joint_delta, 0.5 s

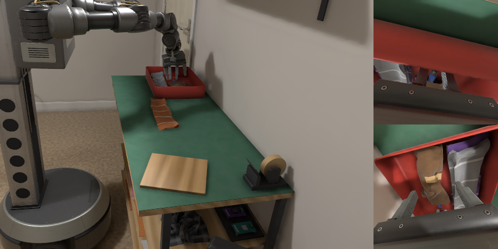R joints 93 -22 -108 39 -64 9 62, 628 140 103, 23 18 -96, -97 -5 -24, 85. L joints 88 31 -120 49 -53 37 31, 652 345 20, 2 -37 -93, 100 5 0, 27. Torso joints 676. Base. Camera 327 -1428 608, 21 87 -44, 98 -20 8

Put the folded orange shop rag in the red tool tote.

R500499499499500501500500 L497506500493505512491489 B500500500
